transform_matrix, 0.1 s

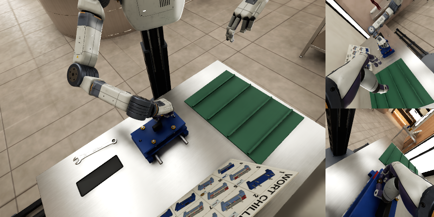R 475 -114 86, 0 0 -100, -50 86 0, 6, tips 17 32 107, 18 61 109, 6 44 74, -10 40 66, -21 39 59. L 388 243 347, 0 0 -100, -37 93 0, 70, tips 15 -5 125, 24 -89 125, 6 -89 125, -10 -40 66, -22 -40 59. Base. Camera 898 -171 745, -57 9 -82, 29 95 -10
right matrix: -0.864 -0.504 0.003 0.475 -0.504 0.864 -0.001 -0.114 -0.003 -0.002 -1.000 0.086; gripper: 0.006; thumb: 0.017 0.032 0.107; index: 0.018 0.061 0.109; middle: 0.006 0.044 0.074; ring: -0.010 0.040 0.066; little: -0.021 0.039 0.059
left matrix: -0.929 -0.370 0.001 0.388 -0.370 0.929 -0.001 0.243 -0.001 -0.002 -1.000 0.347; gripper: 0.070; thumb: 0.015 -0.005 0.125; index: 0.024 -0.089 0.125; middle: 0.006 -0.089 0.125; ring: -0.010 -0.040 0.066; little: -0.022 -0.040 0.059
base: 0.000 0.000 0.000

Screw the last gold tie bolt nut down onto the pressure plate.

right matrix: -0.998 -0.057 0.003 0.475 -0.057 0.998 -0.002 -0.116 -0.003 -0.002 -1.000 0.086; gripper: 0.000; thumb: 0.018 0.039 0.102; index: 0.020 0.052 0.103; middle: 0.006 0.044 0.071; ring: -0.010 0.041 0.064; little: -0.021 0.039 0.057
left matrix: -0.929 -0.369 0.001 0.388 -0.369 0.929 0.000 0.243 -0.001 -0.001 -1.000 0.347; index: 0.024 -0.090 0.125; middle: 0.006 -0.090 0.125
